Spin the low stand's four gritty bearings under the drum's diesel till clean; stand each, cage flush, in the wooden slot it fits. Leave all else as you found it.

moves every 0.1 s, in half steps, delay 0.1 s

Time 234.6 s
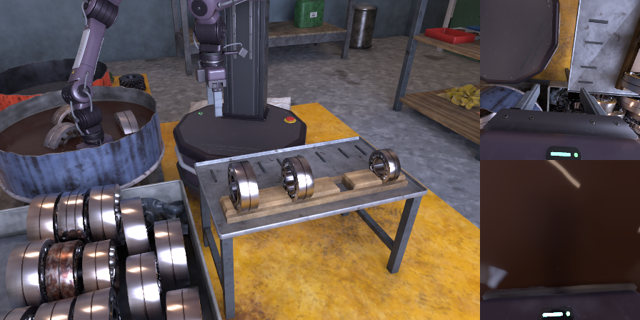C531 R378669506500600499574501567029e388546558 L480601487500600500528500404080e542506461

R503518513500614500500
R503518513500612500500
R505518512500612500500
R506518513500612500500
R506518513500612500500
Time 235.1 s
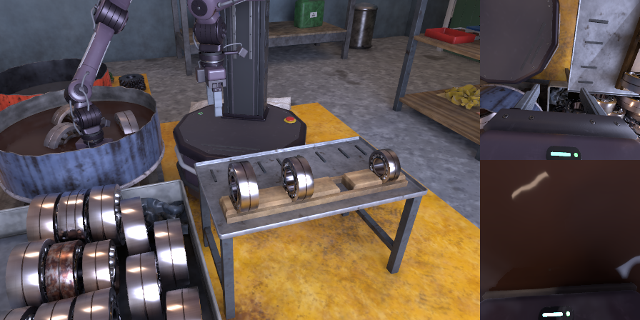C531 R377669506500600500598500480029e394551563 L480601487500600500528500404080e542506461

R505518512500612500500
R506518510500614500500
R506518510500598500500
R508518509500520500500
R507518508500438500500
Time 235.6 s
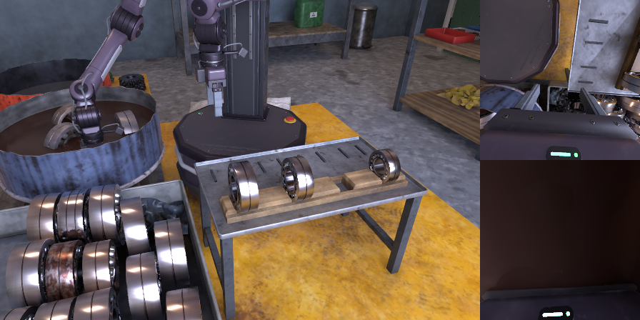C531 R377669507499600500536500407029e404557566 L480601487500600500528500404080e542506461

R507518508500398500500
R505518509502388499500
R505518509502388499500
R505518509502388499500
R505518509502386499500
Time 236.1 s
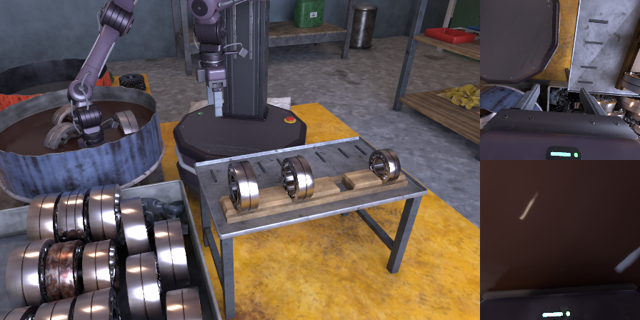C531 R377669507500600499596500472029e394551563 L480601487500600500528500404080e542506461

R505518509503386500500
R504518510503388500500
R504518510503388500500
R504518510501388502500
R504518510501388502500
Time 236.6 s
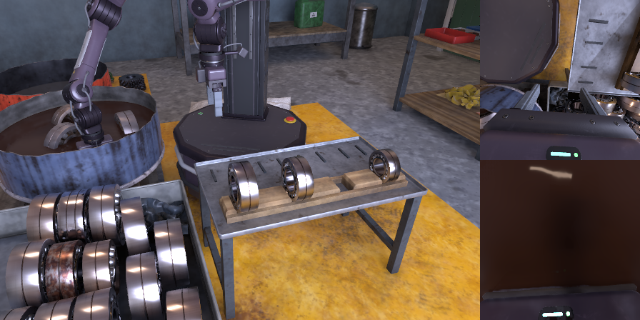C531 R378669507500600499572501569029e387545558 L480601487500600500528500404080e542506461

R502518511501388502500
R501518510501386502500
R501518510501386502500
R501518510501388502500
R502518509500388503500
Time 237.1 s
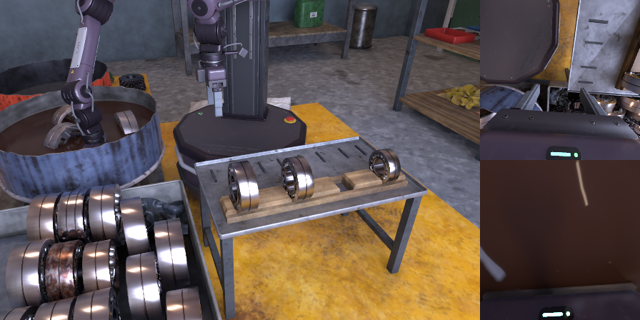C531 R378669507501600500476501597029e383540552 L480601487500600500528500404080e542506461

R502518509500388503500
R501518510500386503500
R499518511500386503500
R499518511500388503500
R501518510500394503500
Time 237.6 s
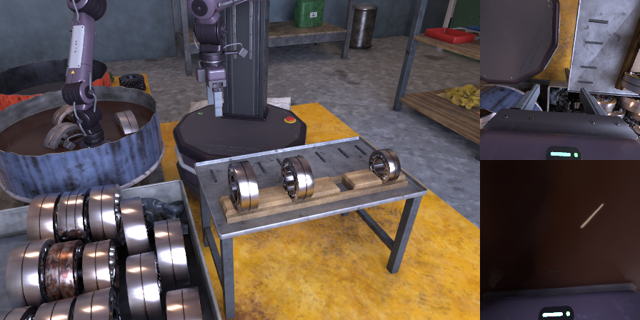C531 R378669507501600500404501529029e380536546 L480601487500600500528500404080e542506461

R501518510500432503500
hold
hold
R499518511
hold
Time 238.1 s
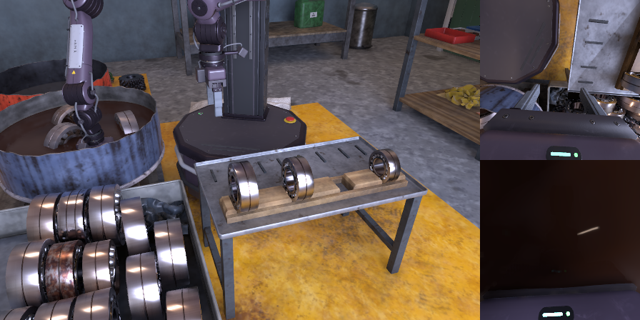C531 R378669507501600501401501490029e380535544 L480601487500600500528500404080e542506461

R499518511498522501500
R499518511498566501500
R501518510500600503500
R501518510500610503500
R501518510500612503500
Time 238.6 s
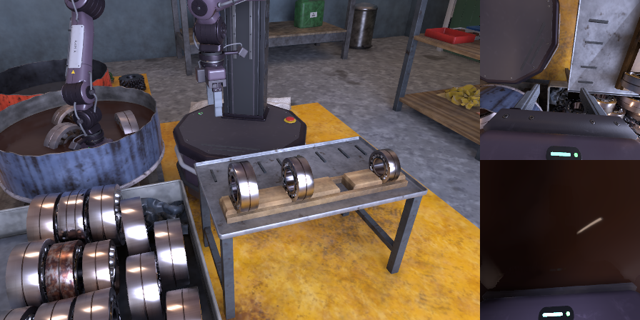C531 R378669507501600500409501542029e381537548 L480601487500600500528500404080e542506461

R501518510500612503500
R502518509500612503500
R502518509501612502500
R502518509501614502500
R504518510501614502500e516518515
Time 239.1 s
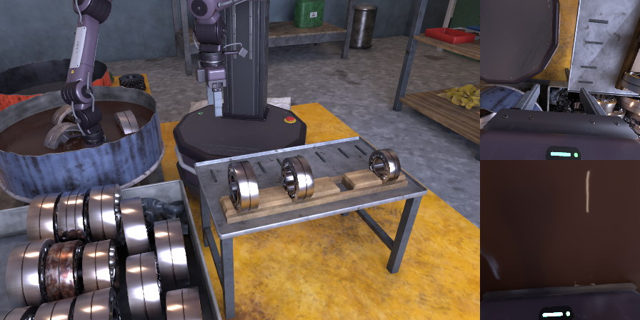C531 R378669507500600500490501599029e384542554 L480601487500600500528500404080e542506461

R504518510501612502500
R502518511501612502500
R502518511501612502500
R502518511501612502500
R502518511500614500500
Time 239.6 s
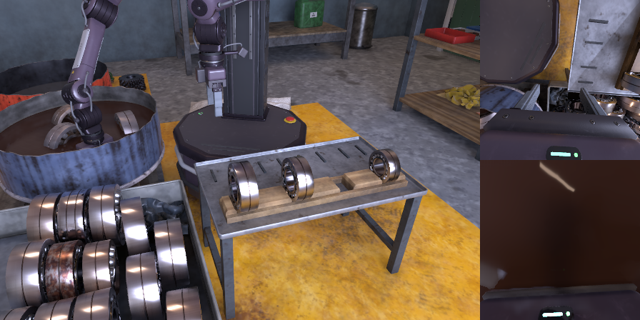C531 R378669507500600499581500559029e388546559 L480601487500600500528500404080e542506461

R504518510500612500500
R504518510500612500500
R505518512500612500500
R505518512500612500500
R505518512500614500500
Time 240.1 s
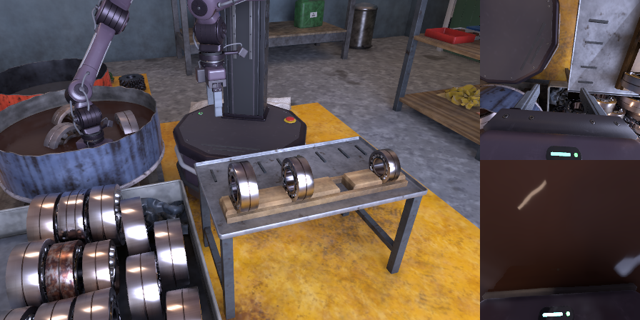C531 R377669507500600500592500460029e396552564 L480601487500600500528500404080e542506461

R505518512500614500500
R505518512500612500500
R505518512500562500500
R505518509500474500500
R505518509500412500500
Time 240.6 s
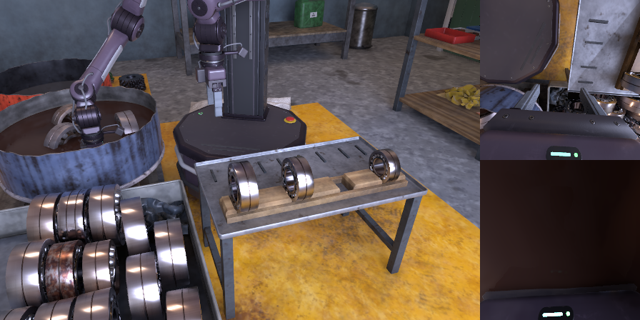C531 R377669507500600500539500408029e403556566 L480601487500600500528500404080e542506461

R505518509500392500500
R504518510500388500500
R504518510500388500500
R504518510500388500500
R504518510500388500500
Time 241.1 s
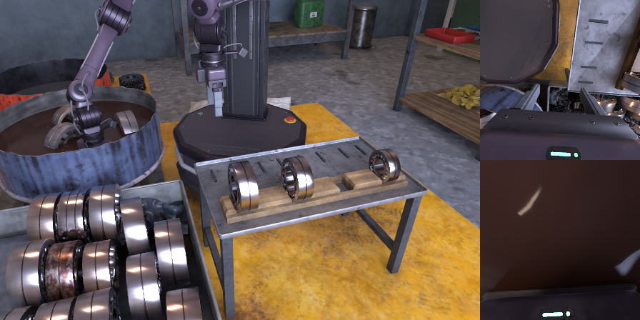C531 R378669507500600499599500483029e393550562 L480601487500600500528500404080e542506461

R504518510503388500500
R504518510501388502500
R504518510501388502500
R502518511501388502500
R502518511501386502500
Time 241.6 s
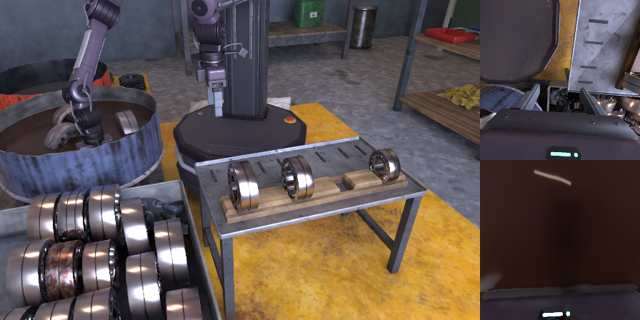C531 R378669507500600499572500569029e387545558 L480601487500600500528500404080e542506461

R502518511501386502500
R502518511501388502500
R502518511501388502500
R502518511501388502500
R502518511501386502500
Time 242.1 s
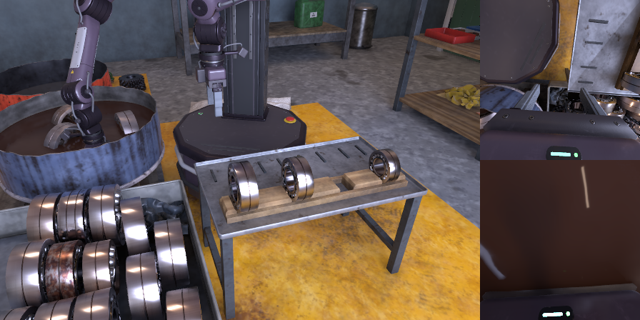C531 R378669507501600500466501594029e382539551 L480601487500600500528500404080e542506461

R502518511500386503500
R502518511500388503500
R501518510500388503500
R501518510500388503500
R499518511500412503500
